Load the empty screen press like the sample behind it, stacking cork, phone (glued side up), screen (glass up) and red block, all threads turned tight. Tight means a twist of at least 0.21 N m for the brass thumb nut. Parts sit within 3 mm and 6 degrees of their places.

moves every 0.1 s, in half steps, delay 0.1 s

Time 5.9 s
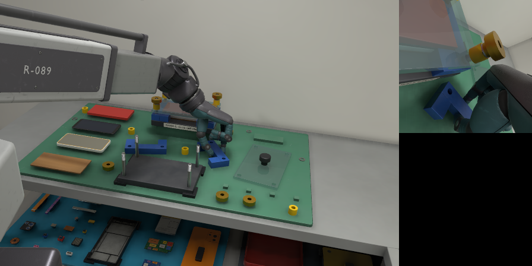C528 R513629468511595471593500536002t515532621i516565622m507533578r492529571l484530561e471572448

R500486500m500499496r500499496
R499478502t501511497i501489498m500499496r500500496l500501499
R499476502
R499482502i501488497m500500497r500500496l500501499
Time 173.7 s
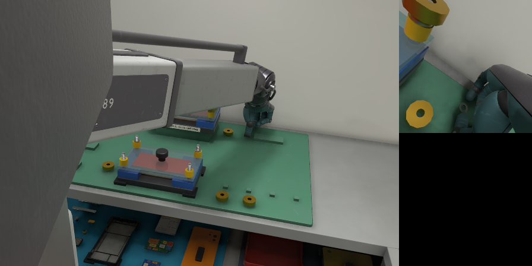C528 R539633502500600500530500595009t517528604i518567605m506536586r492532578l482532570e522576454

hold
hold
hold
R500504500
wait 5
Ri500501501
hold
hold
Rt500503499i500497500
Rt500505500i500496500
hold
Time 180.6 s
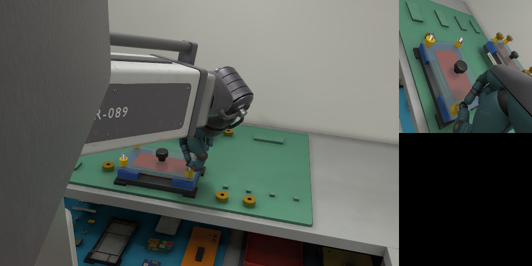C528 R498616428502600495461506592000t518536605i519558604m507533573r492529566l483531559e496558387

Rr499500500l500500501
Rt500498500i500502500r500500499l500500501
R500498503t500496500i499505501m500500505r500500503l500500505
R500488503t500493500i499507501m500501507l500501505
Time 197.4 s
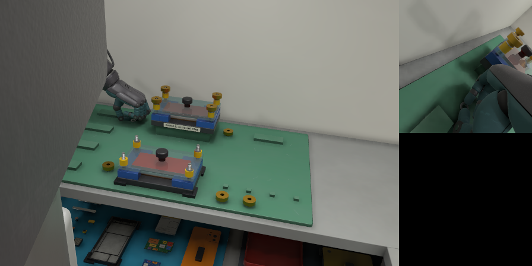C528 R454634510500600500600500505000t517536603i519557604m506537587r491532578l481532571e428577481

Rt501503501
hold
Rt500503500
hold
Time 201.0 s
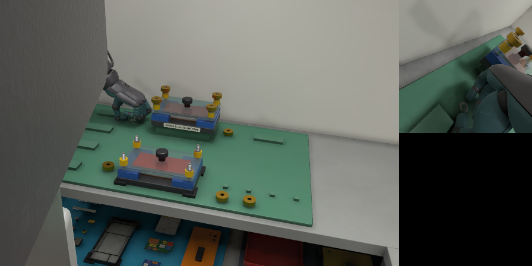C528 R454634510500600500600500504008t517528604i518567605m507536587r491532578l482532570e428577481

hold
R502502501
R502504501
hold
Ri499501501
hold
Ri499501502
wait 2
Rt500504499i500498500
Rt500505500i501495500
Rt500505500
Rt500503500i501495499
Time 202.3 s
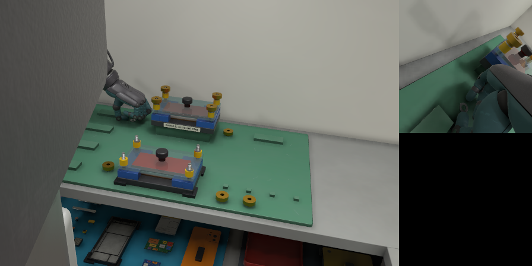C528 R454634510500600500600500504005t517531604i518566605m507536587r491532578l482532570e428577481

Ri500495499
Rt500501500i500495499
R499502502t500502500i500496499
Rt500502500i500496499
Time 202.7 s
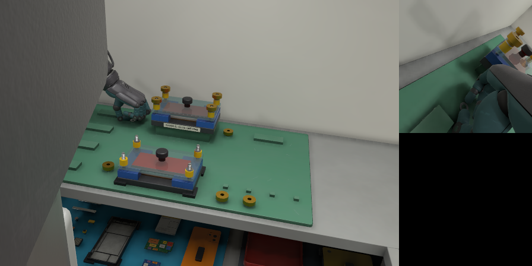C528 R454634510500600500600500504000t517534604i519560604m507536587r491532578l482532570e428577481

Rt500503500i500496499
Rt500503501i500500501
Rt501503501i500501500
Rt501503501
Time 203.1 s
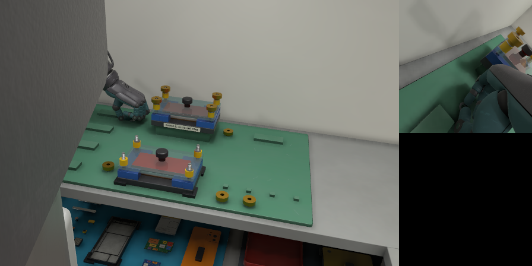C528 R454634510500600500600500505000t517538603i519557604m507536587r491532578l482532570e428577481

Ri500501500
Rt500502500
hold
Rt500501501
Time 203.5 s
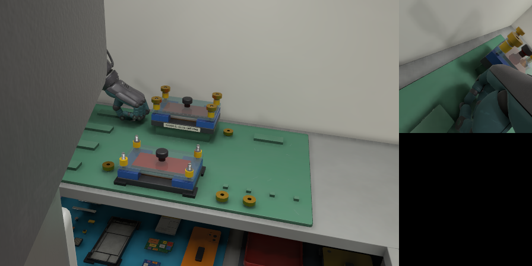C528 R454634510500600500600500505000t518542603i519558604m507536587r491532578l482532570e428577481

Rt500501501
Rt500501501
hold
hold
Rt500500501
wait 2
Rt500496500i500499499
R502498501t500499499i500497498m500499498r500499498l501500498
R500490500t500500499i501496498m500498496r500499496l502499496
R500484500m500498496
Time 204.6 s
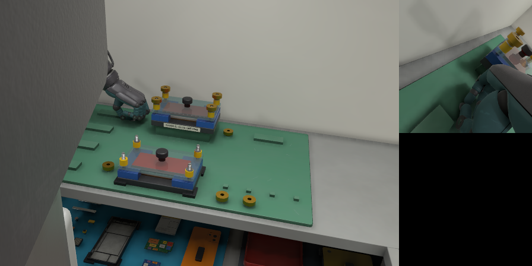C528 R454634510500600500600500504000t518542603i519557603m507535586r491531577l482532569e428577481

R501480498t500502499i500498499m500498496r500499496l502499496
R503484500t500499502i500499501m500502503r500501503l500502504
Rt500501501i500497500
Rt500500501i500500501r500501503
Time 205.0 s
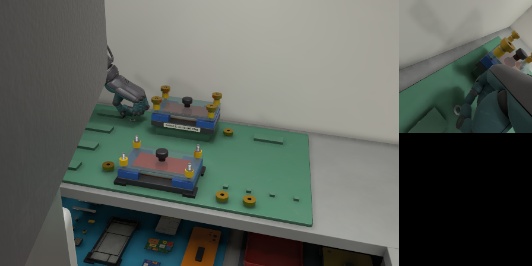C528 R454630510500600500600500505000t518542603i519555603m507535584r491531576l482531568e428574481

Rt500501499i500498499m500501500r500500499l500500501
Rm500499497r500499496l501499498
R500496500t500500499i500499499r500499497
R499488502t500495501i499505501m500499500l501500500
R500486503t500490502i499511502m500501502r500500501l500501502
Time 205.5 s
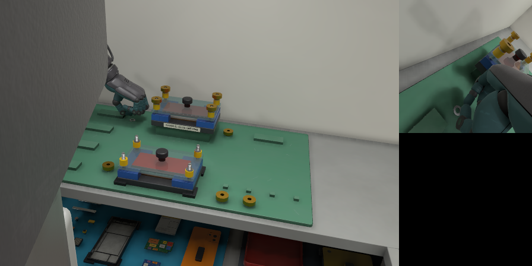C528 R454630510500600500600500505000t518541603i519555603m507535583r491531576l482531568e428573481

Rt500489500i498512502m500501503r500500502
Rt500491500l500501502
R500502500
R500504500l500500501
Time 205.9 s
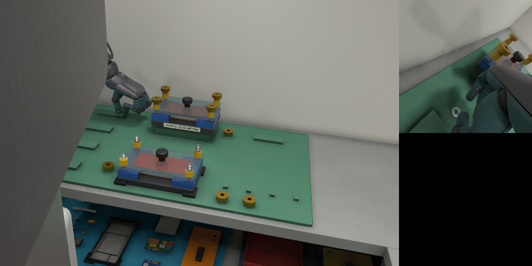C528 R454628511500600500600500505006t517530604i518567605m507536586r491531578l482532570e428572481

Rt500499500
hold
hold
R502512501
R502522501497500500500
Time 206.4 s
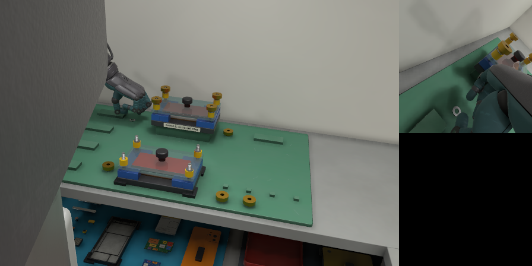C528 R454629510500600500600500505008t518528604i518567605m507536587r491531579l482532570e428572481

R499522502
R500516500
R500512500
R502508501
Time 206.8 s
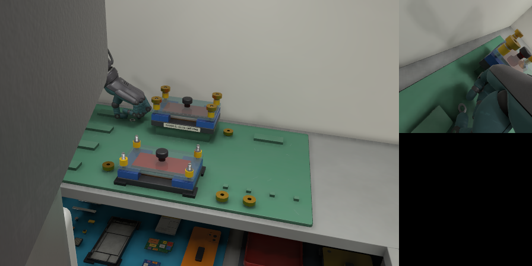C528 R453632511500600499600500505008t518528604i518567605m507536587r491531579l482532570e428576482

R500504500
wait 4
R502502501
R502504501
hold
Ri500501501
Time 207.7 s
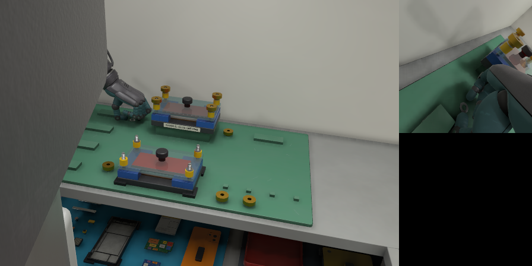C528 R454634511500600499600500504008t518528604i518567605m507536587r491531579l482532570e428577482

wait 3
Rt500504500i500497501
Rt500505500i500496500
hold
Ri501495499
Rt500502500
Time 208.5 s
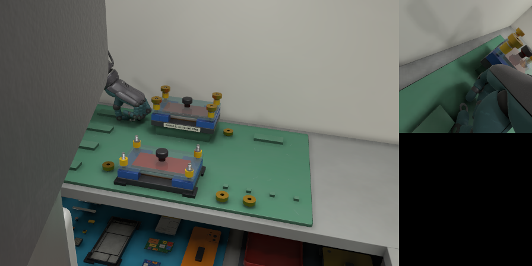C528 R454634511500600499600500504003t518532604i518565605m507536587r491531579l482532570e428577482

Ri501496500
R500502500t500502500i501496499
Rt500502500i500496499
Rt500502500i500496499
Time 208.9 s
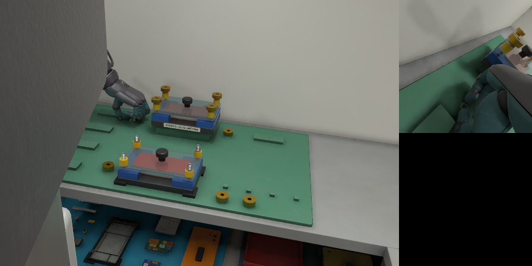C528 R454634511500600499600500504000t518535604i519560604m507536587r491531579l482532570e428577482

Rt500502500i500496499
Rt500503501i500500501
hold
Rt500503500i500502500
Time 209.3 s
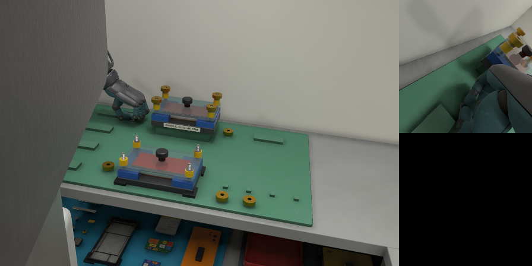C528 R454634511500600499600500505000t517538603i519557604m507536587r491531579l482532570e428577482

hold
Rt500502501
hold
Rt500501501
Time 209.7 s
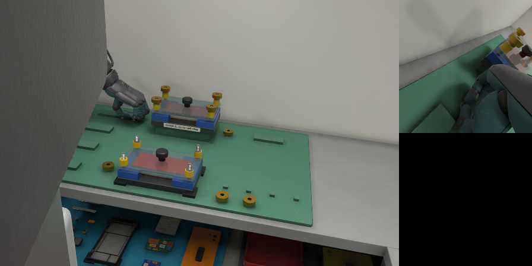C528 R454634511500600499600500505000t517542603i519559604m507536587r491531579l482532570e428577482

Rt500501501
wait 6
Rt500496500i500499500
Rt500499499i500497499m500499498r500500497l501500499
Ri500496498m500498496r500499496l501499496
Rt501501499m500498496r500499496l502499496
R500496500t500502499m500498496r500499496l502499496
R500488500i500498499m500498496r500499496l501499496
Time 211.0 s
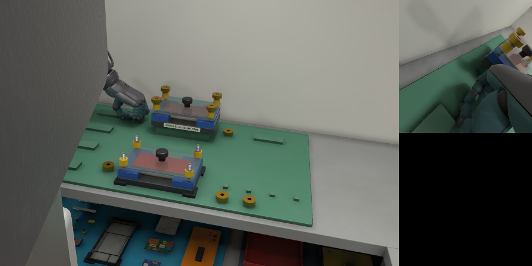C528 R454634511500600499600500504000t518542602i519556603m507535584r491531576l482531567e428577482

R502482501t500502500m500499496r500499496l501499496
R502482501t500499502i500498501m499503506r500501504l499502507
R502486501t500497502i500500501l499502508
Rt500500499i500498499m500502504r500501503l499502505
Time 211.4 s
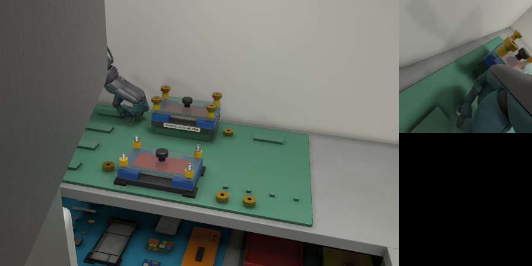C528 R454631511500600499600500505000t518543603i519555603m507533581r492530573l483530564e428574482

Rt501502498i501496498m500499496r500499496l501500497
Rm500499497r500499497l501500497
R500494500t500500499i500500499m500499498r500499498l501499498
R500486500t500494502i499507501m500501502r500500501l500500502
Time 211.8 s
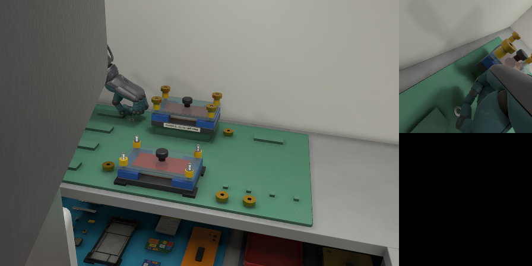C528 R454630511500600499600500505000t518542603i520554602m506535583r492530575l483532567e428574482

R502484501t499488502i498512503m500501503r500501503
R502490501501500498500t500489501i498512503
Rt500492501m500501503l500501502
R500504500t500496500l500501503
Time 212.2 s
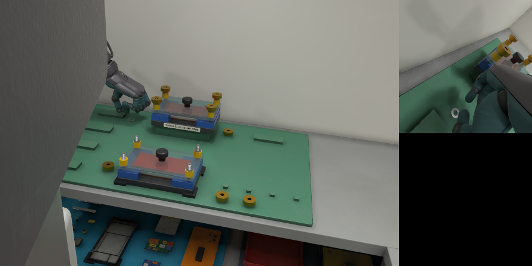C528 R454628511500600499600500505003t517532604i518564605m506535585r492531577l482531568e428572482

hold
hold
hold
R500514500502500501500
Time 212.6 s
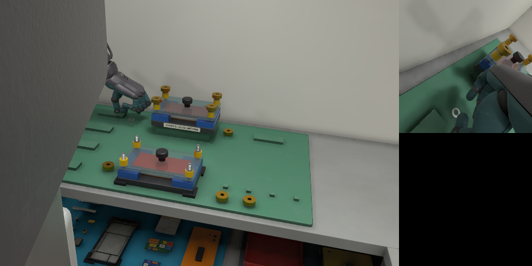C528 R453628511501600500600499505008t517528604i518567605m506536587r492531578l482532570e427572482

R497526500
R497526500
R500518500
R501512498
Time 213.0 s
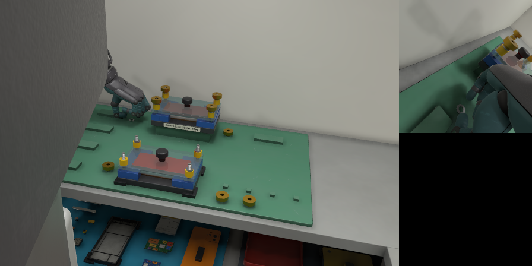C528 R453632511500600500600500505008t517528604i518567605m506536587r492531578l482532570e427575482

R503508500
hold
hold
hold
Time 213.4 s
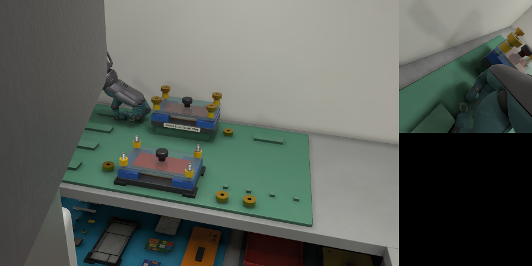C528 R453634511500600500600500505008t517528604i518567605m506536587r492531578l482532570e427577481

hold
R500502500
R500504500
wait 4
Ri499501501
hold
hold
Rt500504500i500497500
Rt500505500i500496500
hold
Ri501496500
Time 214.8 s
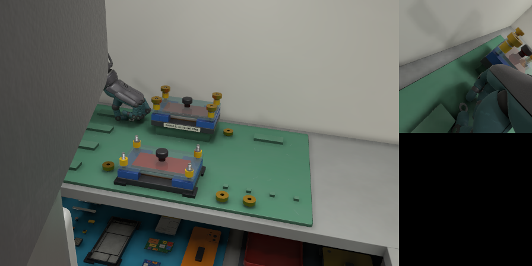C528 R453634511500600501600500505004t517532604i518565605m506536587r492531578l482532570e427577481

Rt500502500i501495500
hold
Rt500502500i500495499
Rt500502500i500495499
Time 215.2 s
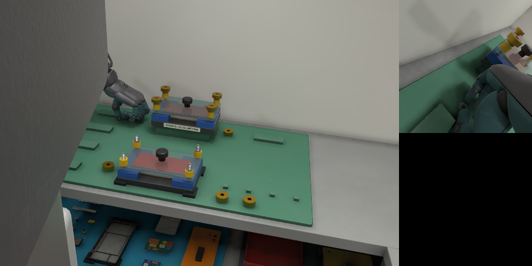C528 R453634511500600501600500504000t517534604i519561605m506536587r492531578l482532570e427577481

Rt500502500i500495499
Rt500502500i501495499
Rt500502501i500500499
Rt500503501i500501500
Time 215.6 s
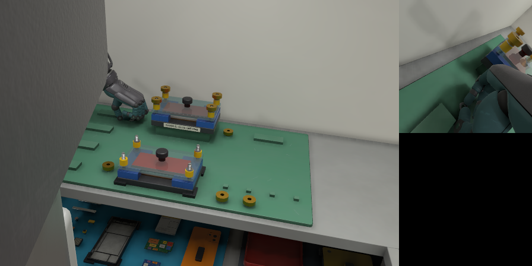C528 R453634511500600500600500505000t517537603i519557604m506536587r492531578l482532570e427577481

Rt500503501
R502502501
Rt500502501
Rt500502501
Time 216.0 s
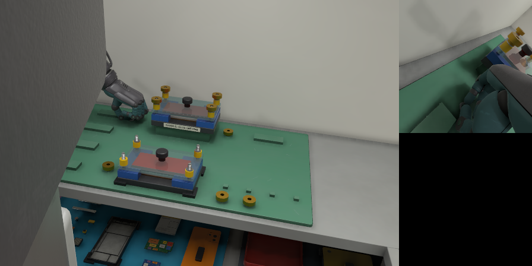C528 R453634511500600500600500505000t517541603i519558604m506536587r492531578l482532570e427577481

hold
hold
R502498501
R502490501
R502484501
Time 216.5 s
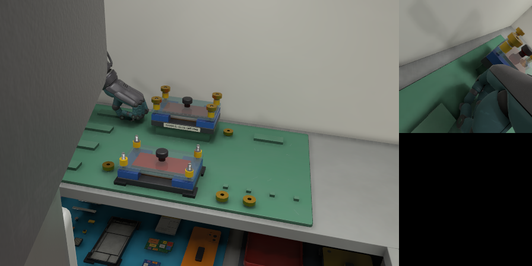C528 R453634511500600500600500505000t517543604i519558604m506536587r492531578l482532570e427577482

R501482498t500496500i500499500
R501486498t501499498i501497498m500499498r500500498l500500499
R502492501t500498500i500499500m499500500r499500500l500500501
Rt500503500i500497499m500501500l500500501
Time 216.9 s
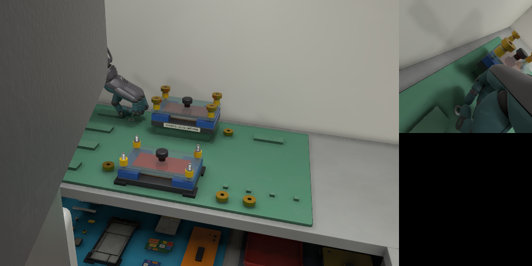C528 R453630511500600500600500505000t518541603i520556603m506536586r492531578l482532570e427574481

Rt500502501i500496500m500501501
hold
R500496500t500494501i499505501r500500499
R500488500499500502500t500490500i499509501
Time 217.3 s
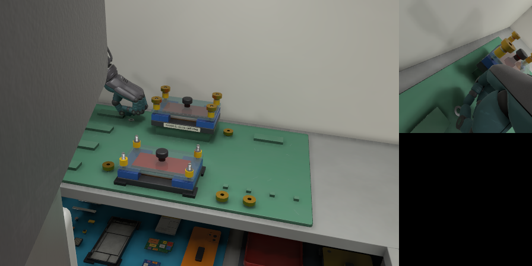C528 R453630511500600500600500505000t518542605i519554604m506537587r491531579l482532571e427574482

R499486502t500488500i499511501
R500490503t500490500i499508501
hold
R502502501t500498499
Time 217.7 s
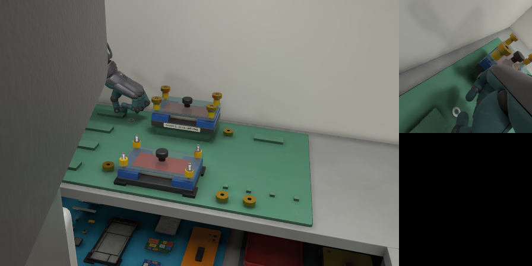C528 R453628511499600500600501505007t517529605i518566605m506537587r491531578l482532571e427572482

R502506501
hold
hold
hold
R500512497
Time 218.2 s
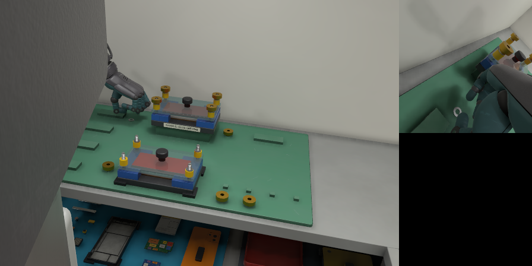C528 R453629511499600500600501505008t518528604i518567605m506537587r491531578l482532571e427572482

R500522497
R498522499501500498500
R500516500
R501512498
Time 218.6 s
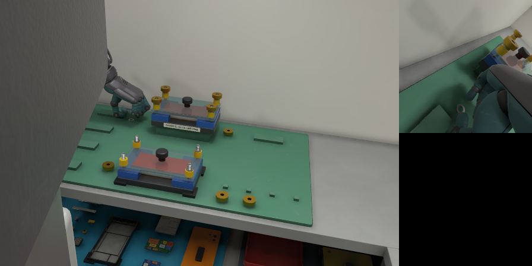C528 R453632511500600500600500504008t518528604i518567605m506537587r491531578l482532571e427575482

R503508500
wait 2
Ri500501500
R500502500
R500504500
Ri499501500
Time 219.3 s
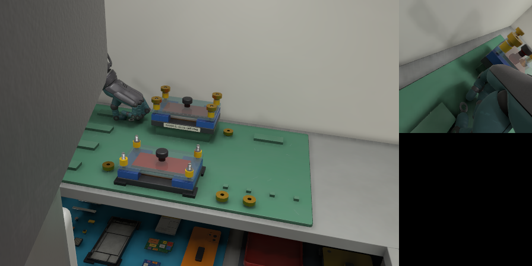C528 R453634511500600500600500505008t518528604i518567605m506537587r491531578l482532571e427577481

R502504501i499501501
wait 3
Rt500503501i500498501
Rt500505500i500496500
hold
Rt500503500i501496500
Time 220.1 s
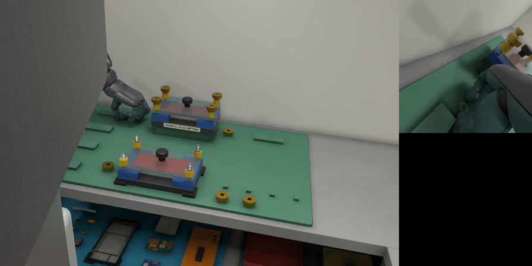C528 R453634511500600501600500504005t518531604i518566605m506537587r491531578l482532571e427577482

Ri501496500
Rt500502500i501496500
Rt500502500i500495499
Rt500502500i500495499
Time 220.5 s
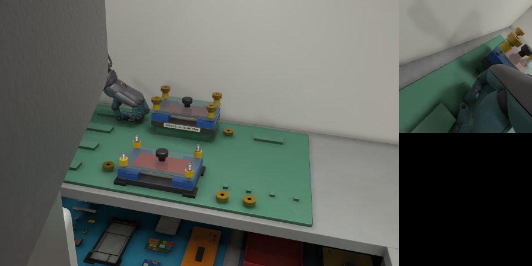C528 R453634511500600501600500504001t517534604i519563605m506537587r491531578l482532571e427577482

Rt500502500i500496499
Rt500502500i501496499
Rt500502501i500500501
Rt500502501
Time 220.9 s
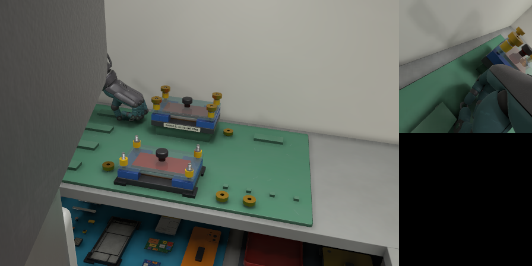C528 R453634511500600500600500504000t517538603i519558604m506537587r491531578l482532571e427577482

Rt500503501
hold
Rt500503501
hold
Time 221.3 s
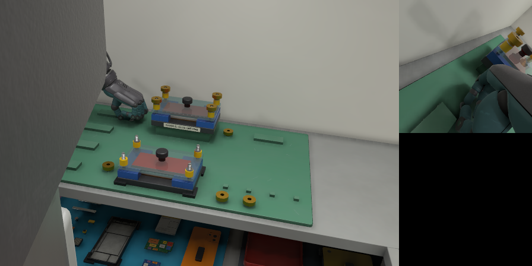C528 R453634511500600500600500505000t517541603i519558604m506537587r491531578l482532571e427577482

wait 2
Rt500500501
hold
Rt500500501
hold
Rt500500501
hold
Rt500496500i500498499
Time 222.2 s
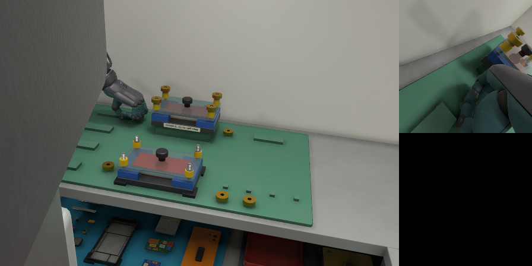C528 R453634511500600500600500505000t517544603i519558604m506537587r491531578l482532571e427577482

Rt501499499i501496497m500498497r500499497l501500498
R500500500i501495497m500498496r501499496l502499496
R500490500m500498496r501499496
R500482500t500501500m500498496r500499496l502499496
